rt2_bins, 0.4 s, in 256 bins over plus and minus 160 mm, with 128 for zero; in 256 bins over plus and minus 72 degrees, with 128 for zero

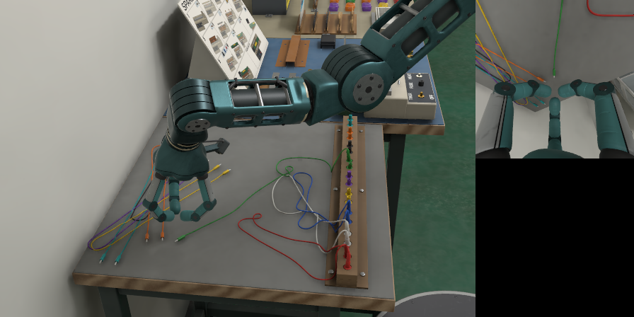R 617 220 52, 14 19 -97, -38 91 12, 13, tips 0 -15 137, 13 8 136, -13 7 136. Base. Camera 349 978 677, 16 -83 -54, -99 -16 -6

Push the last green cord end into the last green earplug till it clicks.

0 128 128 117 128 128 128 231 128 128 128 128 128 128 128 128 128 128 128 128
